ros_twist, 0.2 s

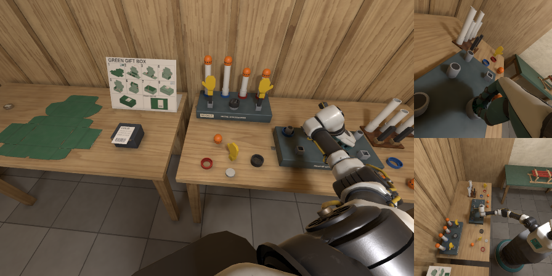R 268 -758 103, -2 -6 -100, -51 -86 6, 3, tips 14 36 124, 23 53 125, 6 56 125, -10 42 56, -22 42 51. Base. Head -25 48. Camera 64 -40 721, 60 -28 -75, -42 -91 0

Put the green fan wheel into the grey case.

twist: {linear: {x: -0.001, y: 0.002, z: -0.028}, angular: {x: 0.00, y: 0.00, z: 0.00}}
gripper: {position: 0.000}
thumb: {thumb_x: 0.000, thumb_y: 0.000, thumb_z: 0.000}
index: {index_x: 0.000, index_y: 0.000, index_z: 0.000}
middle: {middle_x: 0.000, middle_y: 0.000, middle_z: 0.000}
ring: {ring_x: 0.000, ring_y: 0.000, ring_z: 0.000}
little: {little_x: 0.000, little_y: 0.000, little_z: 0.000}
cmd_vel: {linear: {x: 0.000, y: 0.000}, angular: {z: 0.00}}
head: {pan: 0.00, tilt: 0.00}
